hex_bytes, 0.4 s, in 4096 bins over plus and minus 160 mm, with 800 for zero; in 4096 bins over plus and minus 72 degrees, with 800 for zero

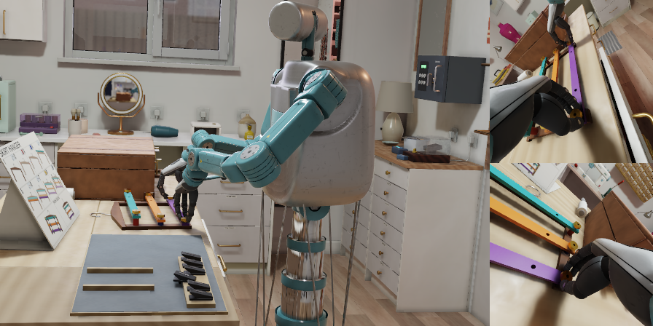R -236 494 2339, 0 100 -1, -100 0 8, 16, tips 15 32 123, 24 64 125, 7 62 124. L -157 493 2029, 0 100 -1, 57 -1 -82, 15, tips 16 -30 124, 24 -60 125, 6 -62 125. Base. Camera 530, 1 15 99, 100 -5 0

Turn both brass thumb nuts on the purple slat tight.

7F78088017F77FFC3EFBD8008008008008008008008008007F280B8017F57FCC3AFE7800800800800800800800800800800800800
